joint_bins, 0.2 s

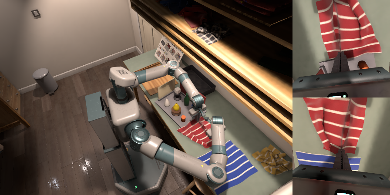R joints 74 47 -82 108 74 -86 -37, 601 -254 55, 11 1 -99, 99 13 11, 2. L joints 88 9 -101 96 80 -80 7, 576 -52 54, 11 1 -99, -98 -13 -11, 2. Torso joints 647. Base. Camera 55 -753 1318, 13 65 -75, 94 -31 -11

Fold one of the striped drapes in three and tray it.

132 134 132 142 118 131 134 0 137 127 128 138 120 122 140 0 128 128 128 128
